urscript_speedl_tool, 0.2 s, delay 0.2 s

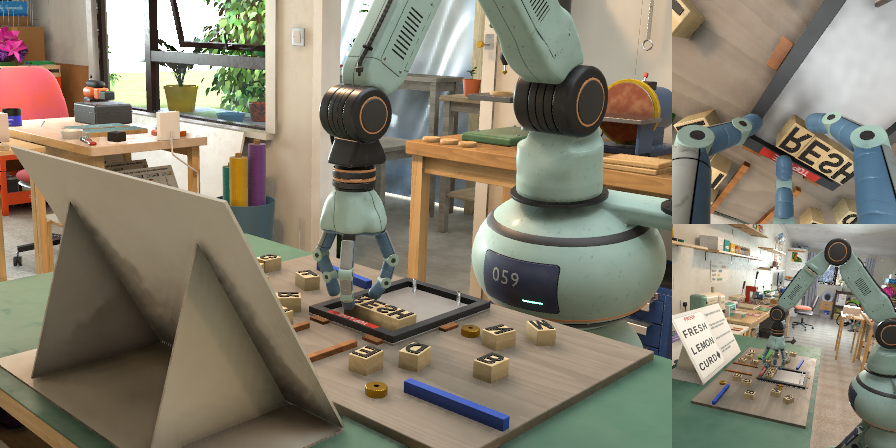R 30 365 1129, 1 100 0, 76 0 -65, 50, tips 0 -33 146, 29 16 146, -28 17 146. Base. Camera 412, 0 23 97, 100 -2 0

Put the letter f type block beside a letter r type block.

speedl(in_tool([0.027, -0.053, -0.044, -0.01, -0.01, 1.10]), a=5)
rq_move(161)
set_thumb([0.000, 0.000, 0.000])
set_index([0.000, 0.000, 0.000])
set_middle([0.000, 0.000, 0.000])
set_base([0.000, 0.000, 0.00])
